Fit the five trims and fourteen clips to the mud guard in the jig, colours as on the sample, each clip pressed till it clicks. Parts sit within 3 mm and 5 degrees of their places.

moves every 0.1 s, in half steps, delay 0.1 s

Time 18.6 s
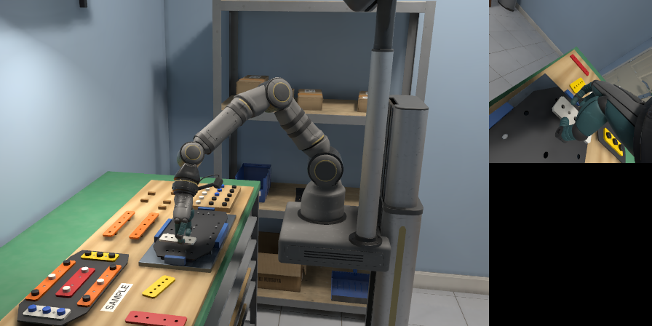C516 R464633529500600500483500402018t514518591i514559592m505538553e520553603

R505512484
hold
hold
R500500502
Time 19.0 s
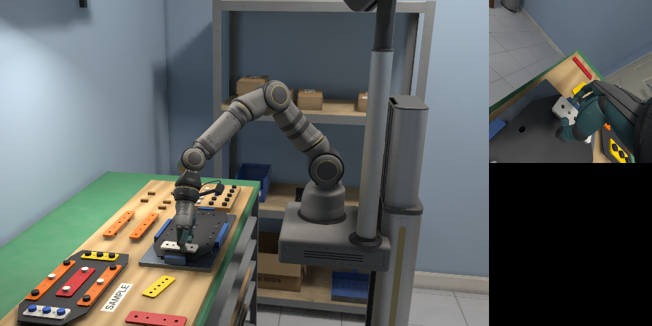C516 R465635525500600501484501401018t514518591i514559592m505538553e518554600

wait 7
R498498504
hold
hold
R500498502
hold
hold
R500500502
R498504502498498498500
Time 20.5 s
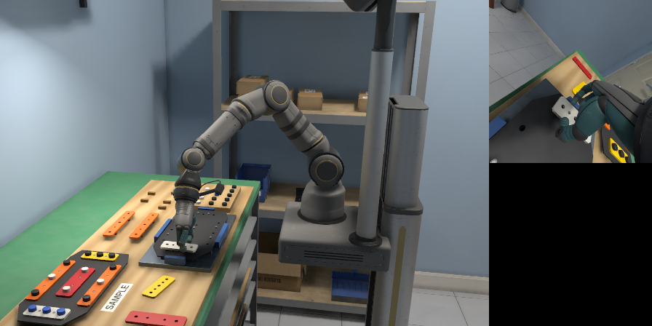C516 R465635525500600500484500401018t514518591i514559592m505538553e518554600

R498508502498498496500
R498508502
R500508500
R500508500
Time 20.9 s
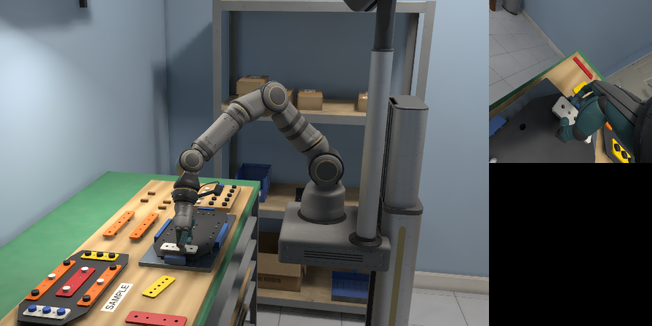C516 R465636525502600500485500401018t514518591i514559592m505538553e516556600

R500508502
hold
hold
hold
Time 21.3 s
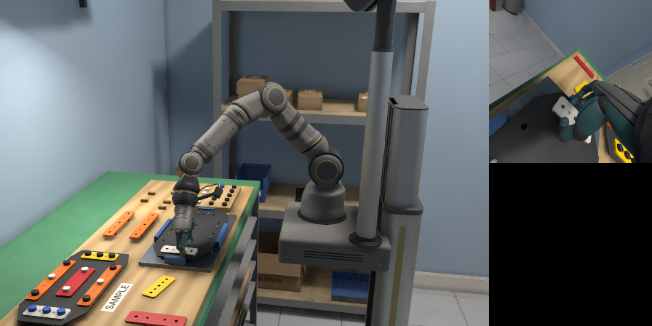C516 R465638525502600500485500401018t514518591i514559592m505538553e516556600

Rt500504499i501495499
Rt500499500i500499500
Ri500501500
Rt500498500i500502500
Rt500497500i500503500
Ri500504500m500499503
Rt500499500m500499506
Rm500499506
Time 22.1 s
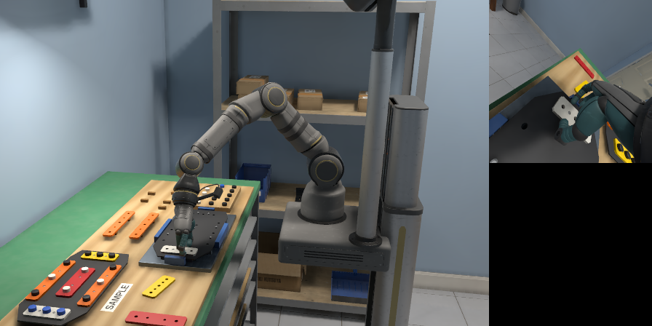C516 R465638525502600500485500401022t514515591i514562592m505537553e516556600

R500490502m500500505
R500478502m500500504
R494470492t499499499i499502499
R479474479
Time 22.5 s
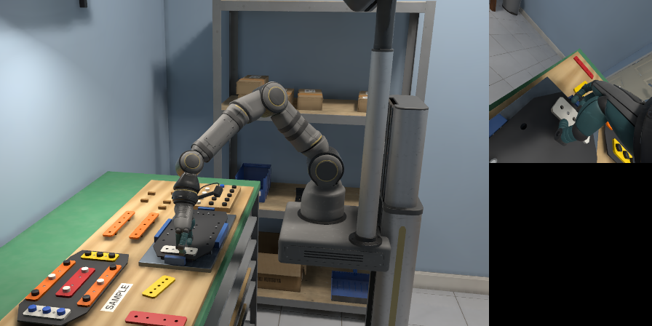C516 R465636525502600500485500401023t514514591i514564592m505536560e516556600

R463482459
R448490444500500502500t500499500
R442494432500502502500
R438500428500502504500
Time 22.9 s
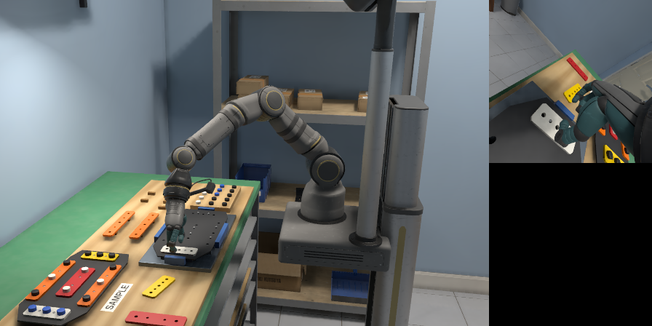C516 R459632519502600500485500401025t513513590i513566591m505536562e513559595

R440506434
R448512444500502504500
R463512461
R481506479
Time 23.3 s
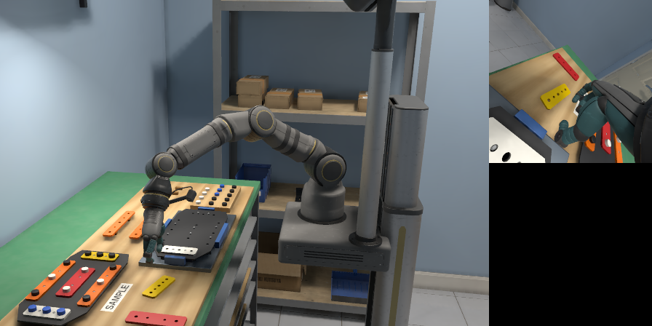C516 R448633507500600500484500401026t513513590i513566591m505536562e507571584

hold
hold
hold
B500501500
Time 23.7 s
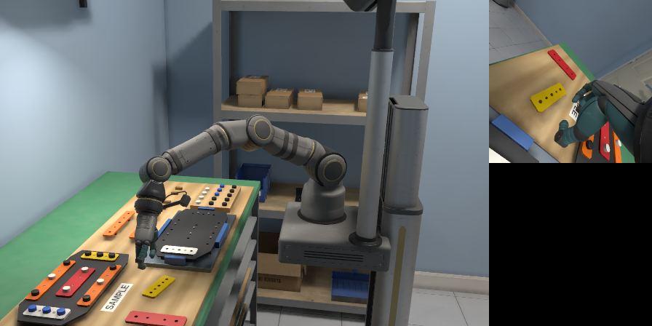C516 R446634504500600500484500401026t513513590i513566591m505536562e506575581

B496507500
B490519500
B483532500
B477543500
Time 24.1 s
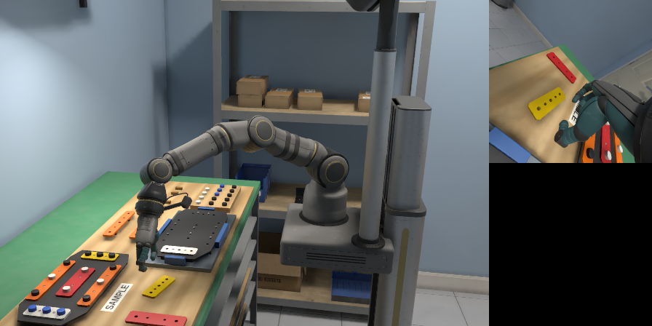C516 R447634499500600500484500401026t513513590i513566591m505536562e507575577

B474549500
B473550500
B475547500
B478540500
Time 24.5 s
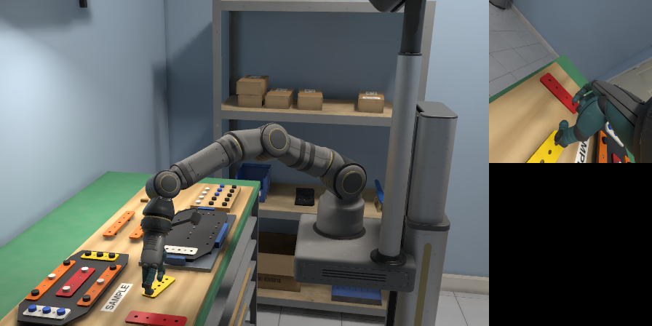C516 R455634475500600500484500401026t513513590i513566591m505536562e514575556

B484530501
B491517501
hold
hold
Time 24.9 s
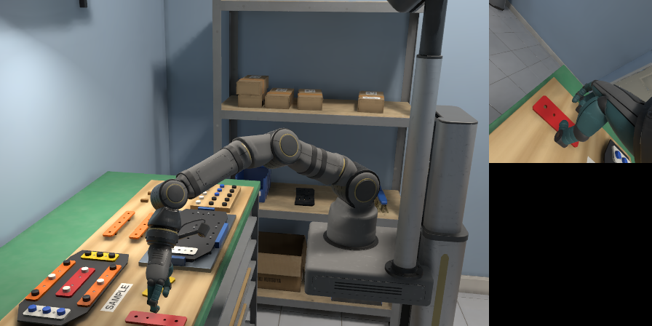C516 R460634463499600500484500401026t513513590i513566591m505536562e520575541

hold
hold
hold
hold
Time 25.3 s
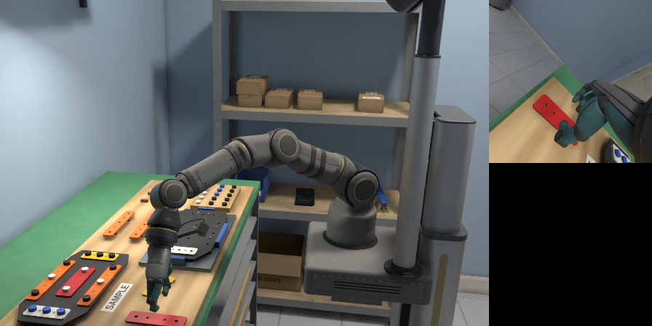C516 R460634464500600500484500401026t513513590i513566591m505536562e520575541

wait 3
R498522500
R498544498500500498500
R498548498
R498534500
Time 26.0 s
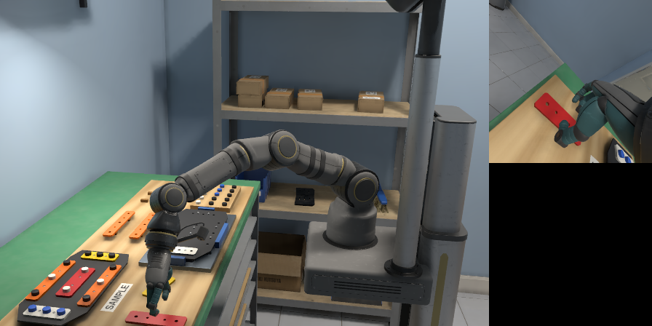C516 R459638464500600500484500401026t513513590i513566591m505536562e519577541

R500522502
R500514502
R500508502
hold
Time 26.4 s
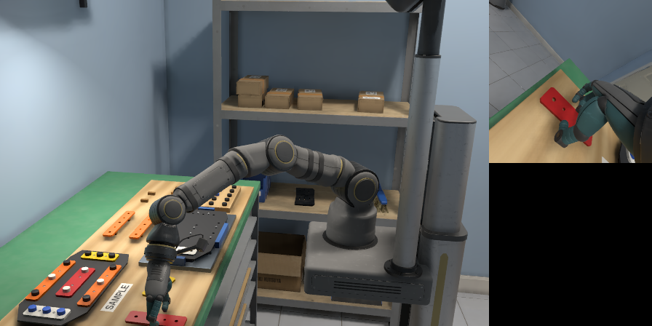C516 R459643463501600500484500401026t513513590i513566591m505536562e518579540

R500500502
hold
Rt501504500i501495500
hold
hold
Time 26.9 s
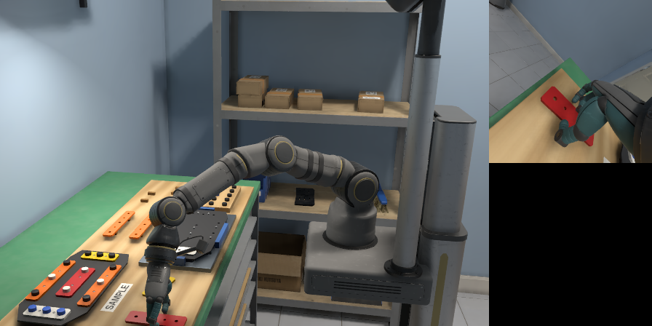C516 R459644463500600500484500401023t513515590i514563591m505536562e518580540

Rt500502500i500495500
hold
Rt500497500i499500500
Rt500501499i501498499
Rt500503499i501496498m500500498
Rt500505499i501494499m500500497
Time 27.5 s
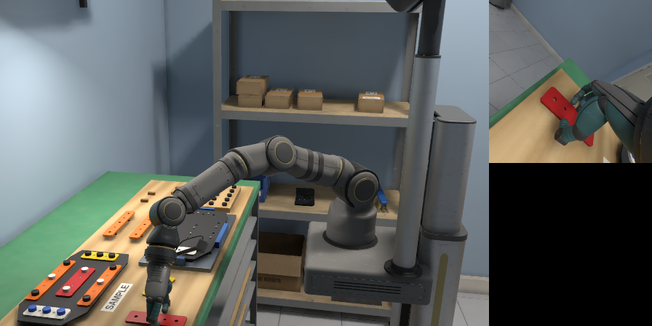C516 R459644463500600500484500401020t514515590i514560591m505536562e518580540

Rt500506499i501493498
Ri501492498m500500497
Rt500507498i501491497
Rm500500497
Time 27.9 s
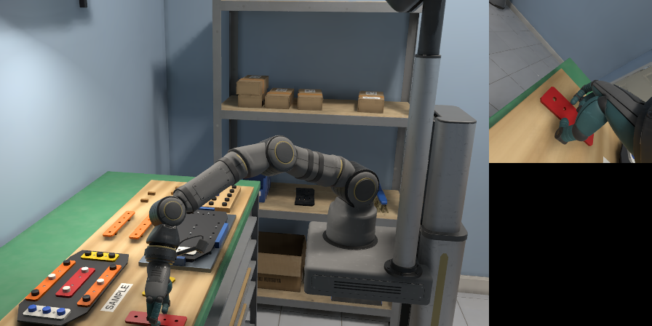C516 R459644463500600500484500401019t514516591i514560592m505536558e518580540

hold
R500482502
R500450502m500500498
R501432518498508500500
R504440548498524500500
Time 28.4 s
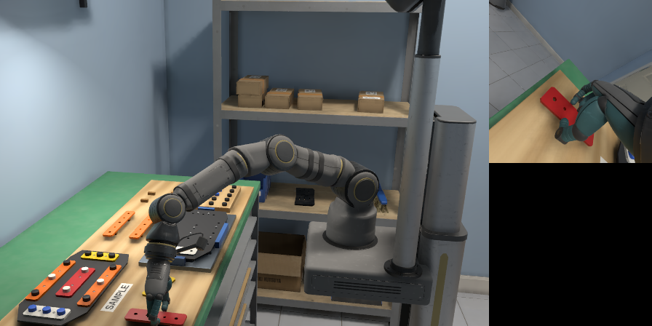C516 R459641463500600500484500401019t514516591i514560592m505536555e518579540

R504462576500538500500m500501498
R505476592500544500500
R505484596500546500500
R505488598500546500500
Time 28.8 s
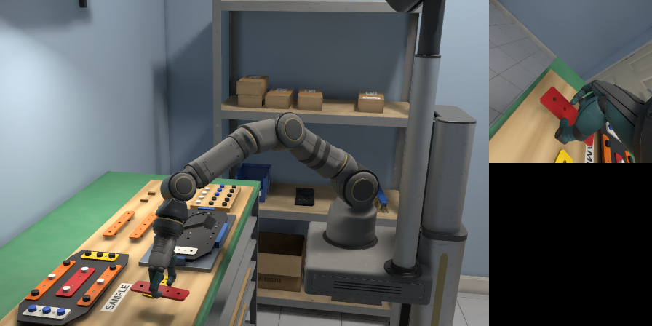C516 R460632474500600500465500406020t514516591i514560592m505537553e524564549

R505490596500546500500
R505492598502546498500
R505492596502546498500
R503494596502546500500
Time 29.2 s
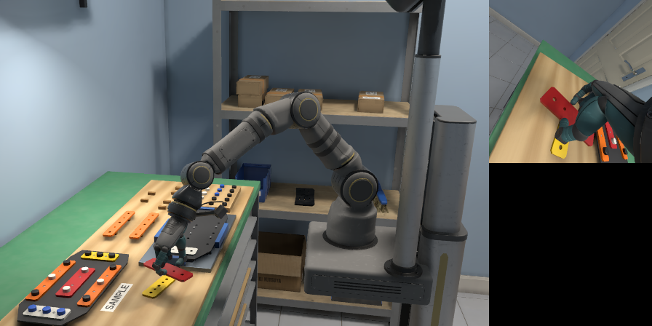C516 R461631492500600499439499421020t514516591i514560592m505537553e534553555

R503496596500546500500
R505496596500546500500
R505496596500546500500
R505498594502546500500
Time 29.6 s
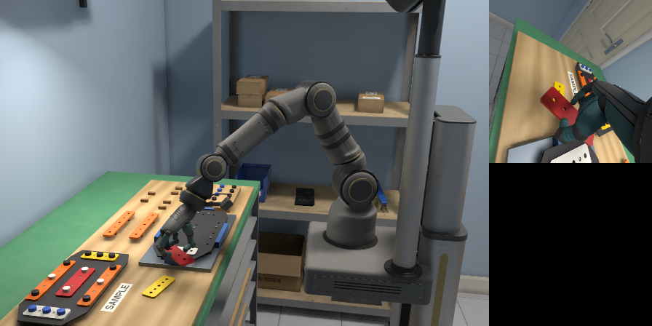C516 R462630509500600499419500442020t514516591i514560592m505537553e544547558

R503500596502546500500
R503500596500546500500
R503502596500546500500
R505504594500546498500
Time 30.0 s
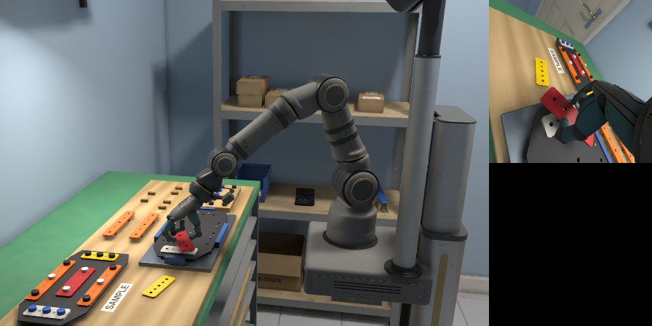C516 R463630526500600499405499468020t514516591i514560592m505537553e551544558

R505506594502546498500
R503506592502544500500
R503508586502542500500
R502510574500538500500
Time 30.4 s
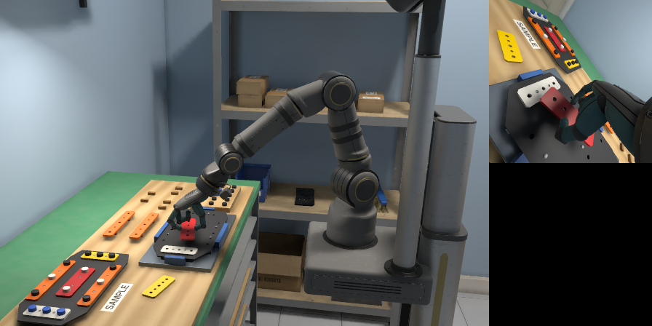C516 R464631543500600500400500496020t514516591i514560592m505537553e555542559

R502512554500530500500
R501516530
R498512512
hold
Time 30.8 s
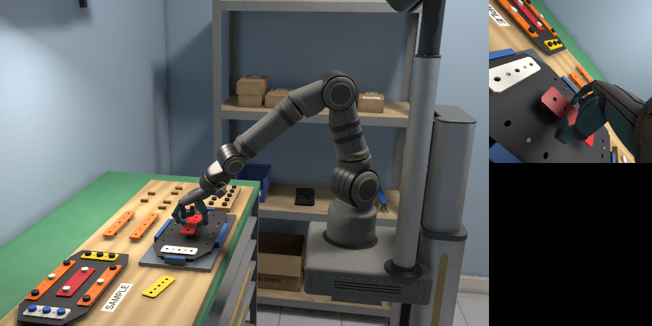C516 R464633554500600500401500515020t514516591i514560592m505537553e555542558

hold
R500500500
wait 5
R500502502
R500508500498502498500
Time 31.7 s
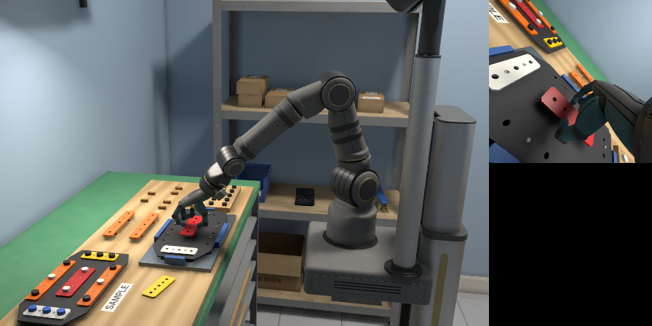C516 R464634554500600500401500515020t514516591i514560592m505537553e555542558

R500512500
R498510500498502498500
R498508502
R500508502
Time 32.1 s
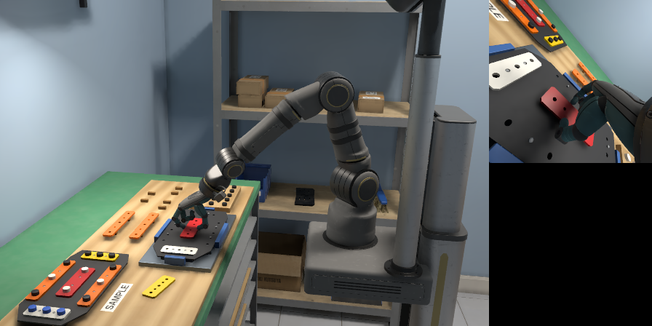C516 R464636554501600499401501516020t514516591i514560592m505537553e554543557

R500510502
hold
hold
hold
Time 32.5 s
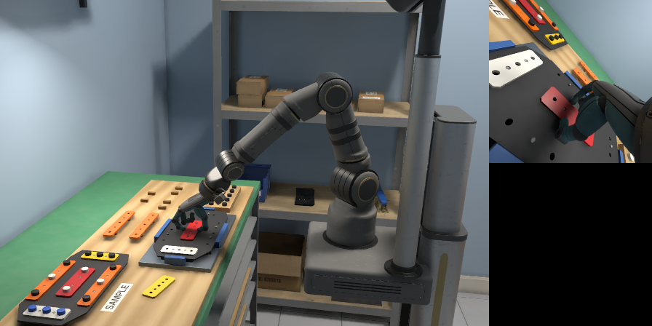C516 R464637554501600499401501517020t514516591i514560592m505537553e553543557

Rt500506498i501493498
Rt500502499i500497499
Rt500499500i500501500
Rt500498500
Rt500497500i500502500
Ri499505500m500499503
Rm500499506
Rm500499506
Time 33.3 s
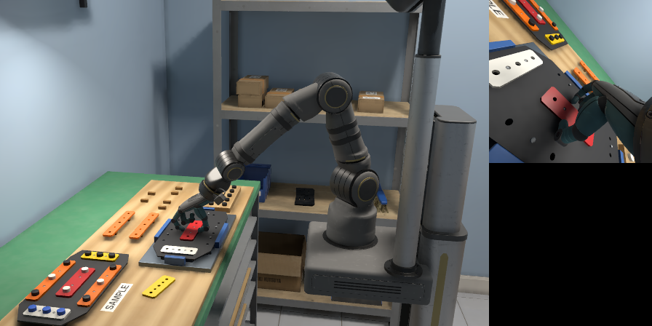C516 R464637554501600499401501517024t514514591i513563592m505537554e553543557

Rm500500505
R500488500t500501499m500500504
R498474502
R482468507
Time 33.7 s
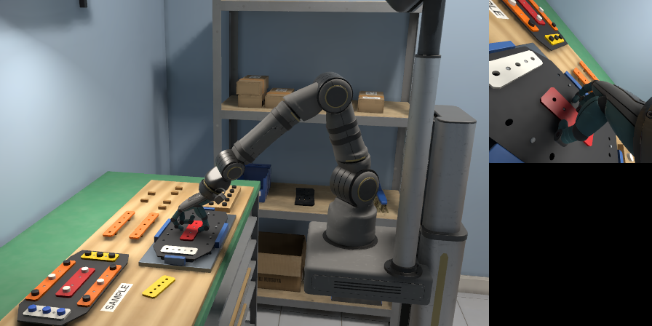C516 R464636554501600499401501517024t514514591i513565592m505536561e553543557

R462472515t500502500i501498500m500500501
R439480522i500498499
R421484531t500504500i501496499m500500499
R409488535t500501500i500499500m500501500
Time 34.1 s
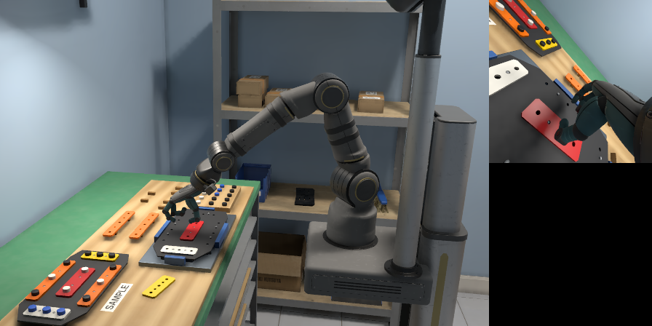C516 R457632556501600499401501517022t514515591i514563591m505536562e551544558

R403492535t499501500i500498500
R401498535500500502500t500499500i500500501m500500501
R401502537t500500499i500498500
R403504537t501500500i500500501
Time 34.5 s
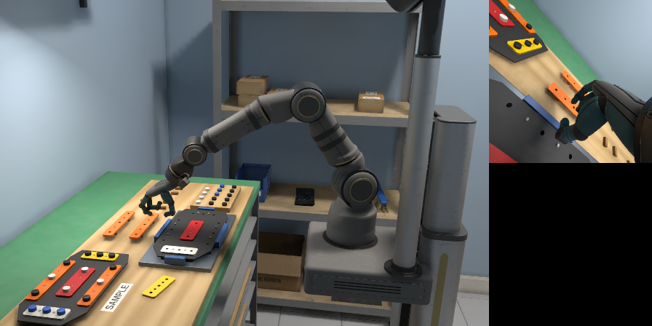C516 R439630563502600499401502517020t513516590i514562592m505537562e538550560

R403506537502498504500t500501500i500501500
R405510535i500501500
R407516533
R419520531
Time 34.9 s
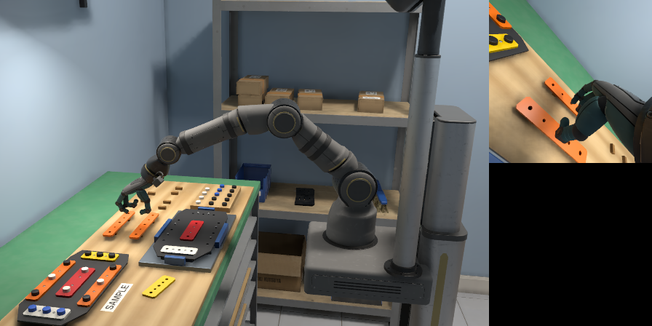C516 R422632569501600500401501516019t514517590i514562592m505536562e525561563

R435524524
R458522515
R480518509
R496512502
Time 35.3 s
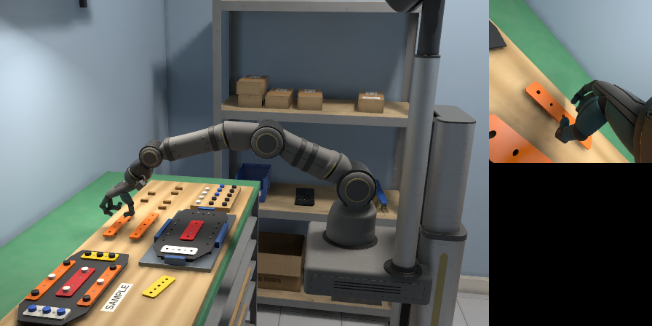C516 R411636573500600500401500516019t514517590i514562592m505536562e515575566

hold
hold
hold
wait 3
R500510502
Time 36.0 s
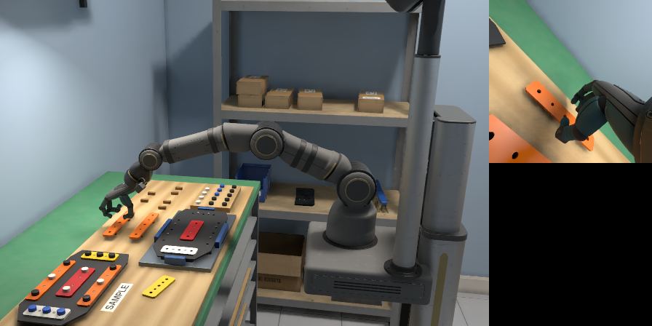C516 R411637573500600500401500516019t514517590i514562592m505536562e514577567

R500520502
R500524502
R500518500
R500510500
